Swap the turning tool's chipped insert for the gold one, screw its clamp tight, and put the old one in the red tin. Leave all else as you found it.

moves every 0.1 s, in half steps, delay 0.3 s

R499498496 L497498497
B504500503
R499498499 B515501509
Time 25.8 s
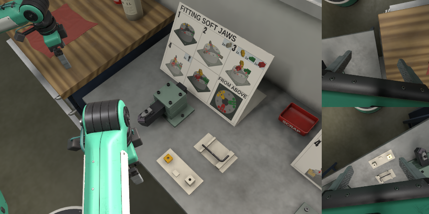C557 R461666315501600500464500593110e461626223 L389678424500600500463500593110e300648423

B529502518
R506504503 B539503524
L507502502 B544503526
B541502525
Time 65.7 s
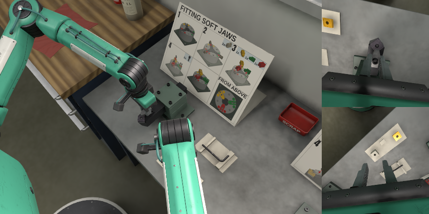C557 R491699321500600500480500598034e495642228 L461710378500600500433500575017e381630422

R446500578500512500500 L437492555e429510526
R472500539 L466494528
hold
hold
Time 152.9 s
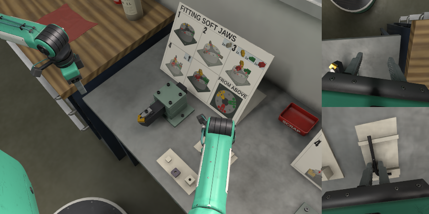C557 R520735340499600500575501566023e494661252 L406686395500600500454500589060e321638432

R498442497
R481432492500500500510
R455454484
R434478475
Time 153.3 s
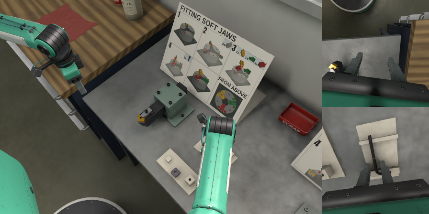C557 R520733340499600500575501566024e494660252 L406686395500600500454500589060e321638432

R421492472500500500500
R413500471
R410504470500500500500
R412504469e502488476
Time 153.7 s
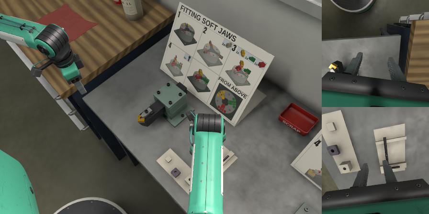C557 R512723337500600500575500566034e495654246 L406686395500600500454500589060e321638432

R412504469e500484480
R431502475e500492490
R465500486
hold
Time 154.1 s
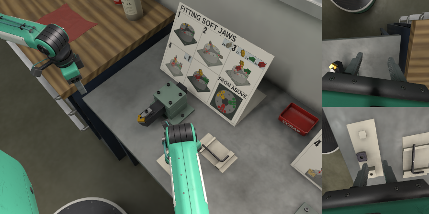C557 R491724330500600500575500566034e496651239 L406686395500600500454500589060e321638432

hold
hold
R499514498
R499528498
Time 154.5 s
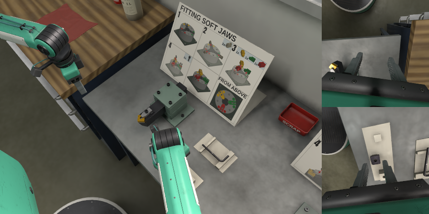C557 R484725328500600500575500566034e496650238 L406686395500600500454500589060e321638432

R500534497
R500530497
R499520498
R499510498
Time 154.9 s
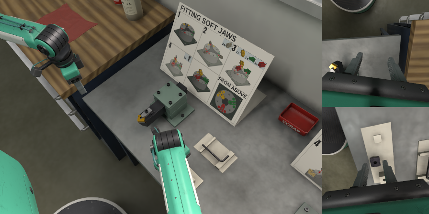C557 R484729328500600500575500566034e496652238 L406686395500600500454500589060e321638432

hold
hold
R498500497500500500466
hold
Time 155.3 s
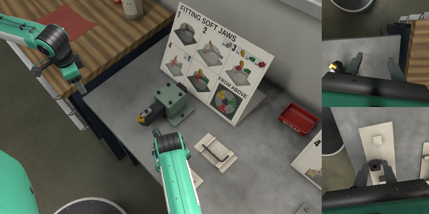C557 R484733328500600500575500566034e496654239 L406686395500600500454500589060e321638432

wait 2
R500496497
R500486497
R503468498
R520438493
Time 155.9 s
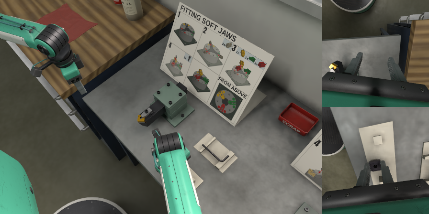C557 R484733328500600500575500566025e496654239 L406686395500600500454500589060e321638432

R539412488
R550404487
R555410486
R564424485e495470486
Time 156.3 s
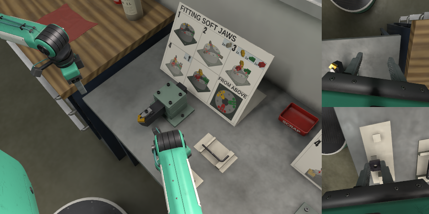C557 R486726328500600500575500566025e496651237 L406686395500600500454500589060e321638432

R574438482502502499500e496478488
R587456479502504499500e497486490
R596470475e500498497
R602478476499504498500
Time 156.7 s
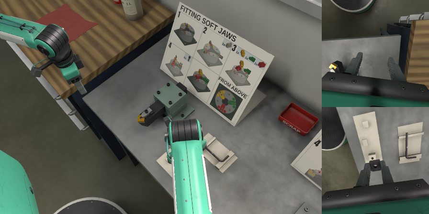C557 R496709325500600500575500566025e495644232 L406686395500600500454500589060e321638432

R604484475499504498500
R604486475502504499500
R598488477502504499500
R561492484
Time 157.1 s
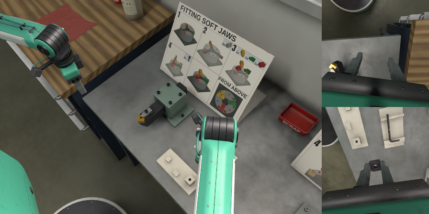C557 R516700321499600500577500564025e495642231 L406686395500600500454500589060e321638432

R520496493
hold
hold
R499498498
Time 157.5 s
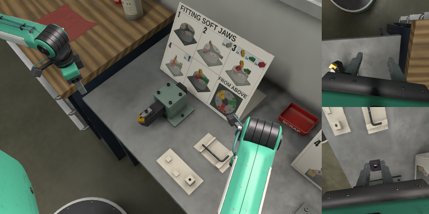C557 R538698316499600500579501562025e495644233 L406686395500600500454500589060e321638432

B505501500
B514502501
B523504503
B532506504
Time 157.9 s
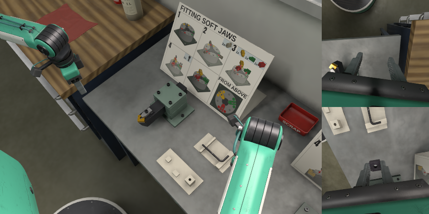C557 R538697316500600500579500562025e495644233 L406686395500600500454500589060e321638432

B540507504
B547508505
B551509506
B554509506
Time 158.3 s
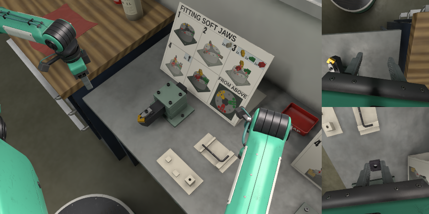C557 R545698323500600500578500562025e503644241 L412686401500600500453500588060e327638438

B555510506
B555510506
B553509506
B549508506
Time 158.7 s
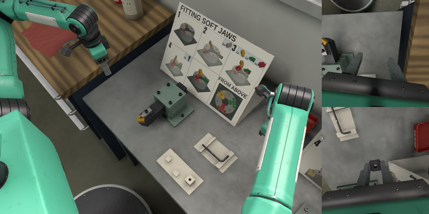C557 R562698340500600500577500564025e521644256 L428686415500600500452500588060e342638451

B543508505
B536506504
B527505503
B518503502
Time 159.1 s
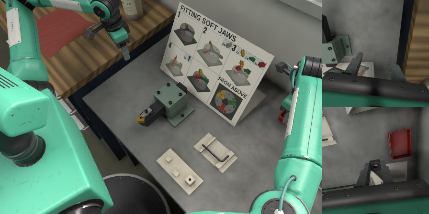C557 R579698358500600500576500565025e539644273 L444686431500600500450500587060e357638465

B509501501
hold
hold
hold
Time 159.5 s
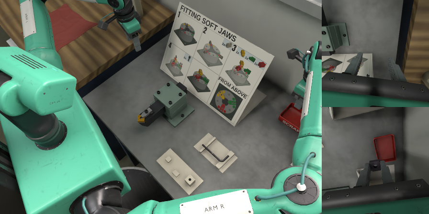C557 R588698368500600500575500566025e549644282 L452686440500600500449500586060e365638472

hold
hold
hold
hold
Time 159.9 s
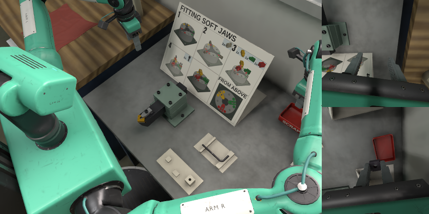C557 R588697368500600500575500566025e550644283 L452686439500600500449500586060e365638473

R514538507504500495500
R528582517508500490500
R528604517507500493500
R519602511504500495500
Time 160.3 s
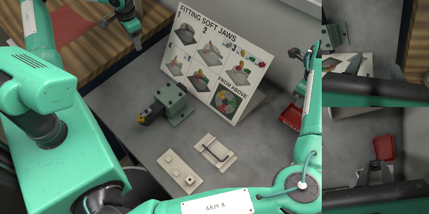C557 R589698368500600500575500566025e550644283 L452686440500600500449500586060e365638473

R510600508
R503594505
R501570502502500499500
R501540497
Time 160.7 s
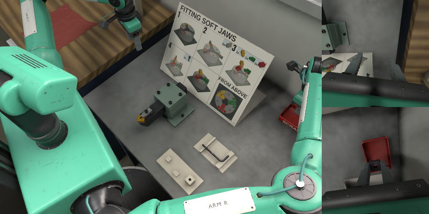C557 R594717372505600504575494566025e551654286 L452686440500600500449500586060e365638473

R501518497
R499508498
hold
hold
